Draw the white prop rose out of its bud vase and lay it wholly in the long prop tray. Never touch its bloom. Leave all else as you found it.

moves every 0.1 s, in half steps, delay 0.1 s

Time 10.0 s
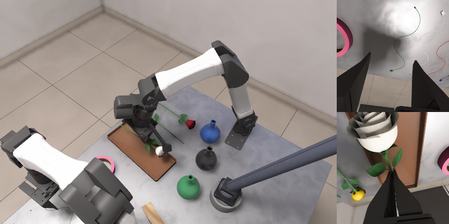C552 R481702369469595509434486426003 L429695318502600499447501415075

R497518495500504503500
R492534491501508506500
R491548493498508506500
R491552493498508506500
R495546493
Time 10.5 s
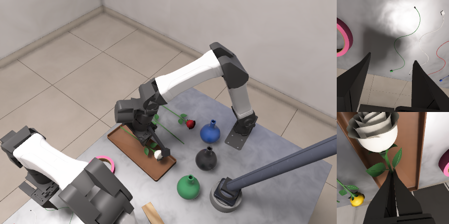C552 R480707368467594510432484429003 L429695318502600499447501415075

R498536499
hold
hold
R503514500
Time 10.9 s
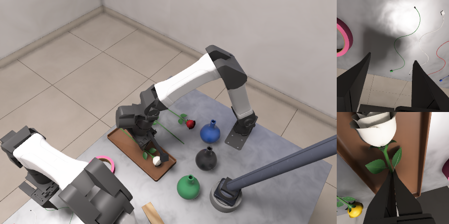C552 R479712368465593510431482430003 L429695318502600499447501415075

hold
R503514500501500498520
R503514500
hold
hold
